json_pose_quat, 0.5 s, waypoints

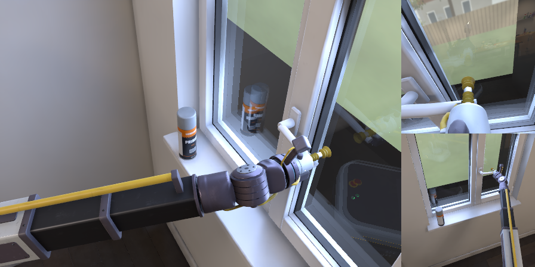R 463 -821 439, 71 -71 0, -71 -71 0, 40. Camera -151 -732 1010, 70 21 -68, 29 -96 0
{"arm": {"position": [0.463, -0.821, 0.439], "rotation": [0.270, 0.654, -0.272, 0.652], "gripper": 0.040}}

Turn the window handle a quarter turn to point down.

{"arm": {"position": [0.492, -0.798, 0.371], "rotation": [0.271, 0.652, -0.271, 0.654]}}
